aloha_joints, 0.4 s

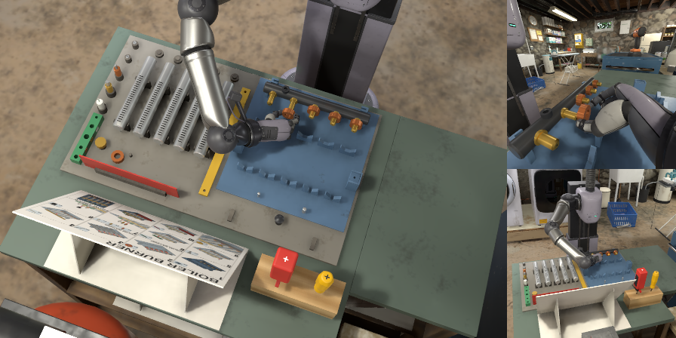R joints 75 38 80 73 -29 -87 -54, 387 -54 60, -80 11 -60, 0 98 17, 15, tips 12 20 104, 12 56 106, 6 38 53, -9 36 47. Torso joints 820. Base. Camera 1071 61 1344, -37 -11 -92, -33 94 3
[1.315, 0.656, 1.403, 1.269, -0.498, -1.526, -0.943, 0.18, 0.012, 0.020, 0.104, 0.012, 0.056, 0.106, 0.006, 0.038, 0.053, -0.009, 0.036, 0.047, 0.820, 0.000, 0.000, 0.000]

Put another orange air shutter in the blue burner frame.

[1.304, 0.647, 1.396, 1.255, -0.501, -1.522, -0.959, 0.00, 0.013, 0.028, 0.102, 0.013, 0.048, 0.104, 0.006, 0.038, 0.054, -0.009, 0.036, 0.048, 0.820, 0.000, 0.000, 0.000]
